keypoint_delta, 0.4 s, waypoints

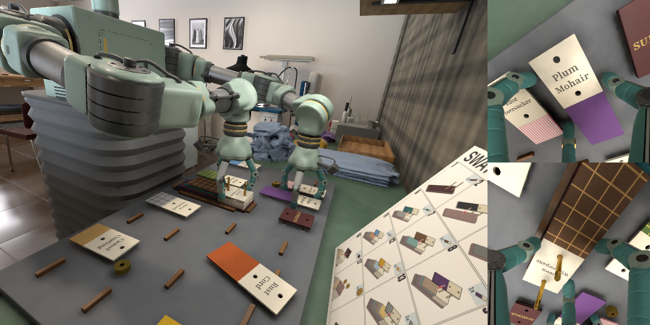R -13 278 569, 0 100 0, 43 0 90, 74, tips 0 -48 147, 38 23 146, -37 22 147. L 186 300 594, 0 100 0, -44 0 -90, 92, tips 0 54 147, 47 -27 147, -47 -27 147. Base. Camera 330, 3 34 94, 100 -8 0

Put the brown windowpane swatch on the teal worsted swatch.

R499503500507499514495499487t500502500i499499500m500498500 L500501500507500514494500486t500490500i492505500m509505500 B500500500
